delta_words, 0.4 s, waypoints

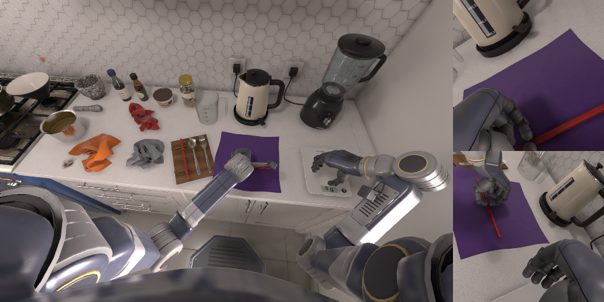R 325 530 241, 0 100 0, -57 0 82, 45, tips 15 17 124, 21 77 125, 4 77 125, -12 78 122, -28 80 109. L 86 658 343, 14 99 -1, -5 -1 -100, 0, tips 17 -35 107, 19 -53 108, 6 -44 64, -10 -42 57, -21 -41 52. Base. Head 6 57. Camera 1095, 0 84 54, 100 0 0

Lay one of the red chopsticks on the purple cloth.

R right 0 close 1t500500500i500500500m500500500r500501500l500501500 L right 0 open 4t500503500i499495500m500500501r500500501l500500501 B500500500
